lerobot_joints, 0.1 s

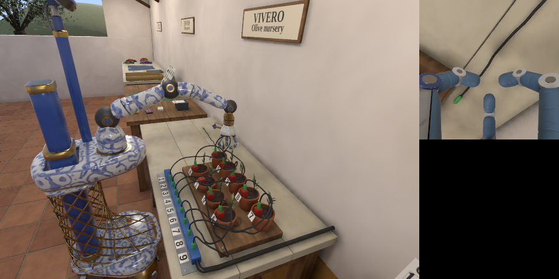R joints 5 63 -25 53 23 69 -28, 657 -168 67, -1 0 -100, 100 3 -1, 30, tips 0 -23 133, 20 12 132, -20 12 132. Torso joints 524. Base. Camera 43 -1114 680, 42 79 -45, 89 -45 3
{"j1.pos": 4.9, "j2.pos": 63.0, "j3.pos": -25.0, "j4.pos": 52.9, "j5.pos": 23.5, "j6.pos": 68.6, "j7.pos": -28.0, "grip.pos": 21, "thumb_x.pos": 0.0, "thumb_y.pos": -22.8, "thumb_z.pos": 132.5, "index_x.pos": 20.0, "index_y.pos": 11.8, "index_z.pos": 132.4, "middle_x.pos": -19.6, "middle_y.pos": 11.7, "middle_z.pos": 132.3, "t1.pos": 524.2, "forward.pos": 0.0, "left.pos": 0.0, "turn_left.pos": 0.0}

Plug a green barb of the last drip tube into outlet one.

{"j1.pos": 4.5, "j2.pos": 63.6, "j3.pos": -24.7, "j4.pos": 53.4, "j5.pos": 23.6, "j6.pos": 67.6, "j7.pos": -27.8, "grip.pos": 21, "thumb_x.pos": 0.0, "thumb_y.pos": -22.7, "thumb_z.pos": 132.5, "index_x.pos": 20.6, "index_y.pos": 12.3, "index_z.pos": 132.4, "middle_x.pos": -19.4, "middle_y.pos": 11.3, "middle_z.pos": 132.2, "t1.pos": 524.2, "forward.pos": 0.0, "left.pos": 0.0, "turn_left.pos": 0.0}
